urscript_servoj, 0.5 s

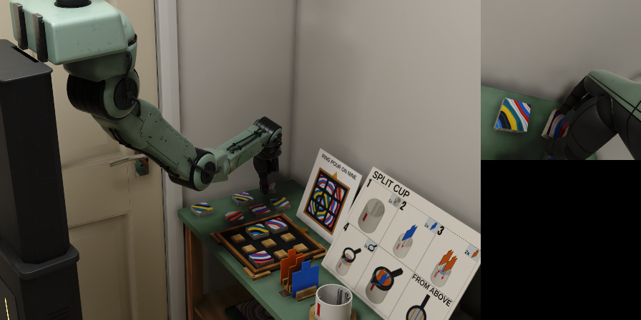R joints -18 38 54 19 -59 -42, 744 291 855, 8 -6 -100, 60 80 -1, 28, tips 19 23 148, 20 88 150, 8 54 75, -13 51 67. Torso joints 697. Camera -564 -1308 1962, 54 71 -44, 80 -60 1
servoj([-0.3203, 0.6593, 0.9412, 0.3309, -1.0357, -0.7329])
rq_move(193)
set_thumb([0.019, 0.023, 0.148])
set_index([0.020, 0.088, 0.150])
set_middle([0.008, 0.054, 0.075])
set_ring([-0.013, 0.051, 0.067])
set_torso([0.697])

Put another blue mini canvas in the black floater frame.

servoj([-0.3206, 0.6713, 0.8421, 0.3498, -0.9519, -0.7674])
rq_move(226)
set_thumb([0.020, 0.033, 0.147])
set_index([0.021, 0.079, 0.148])
set_middle([0.008, 0.053, 0.076])
set_ring([-0.013, 0.051, 0.068])
set_torso([0.723])
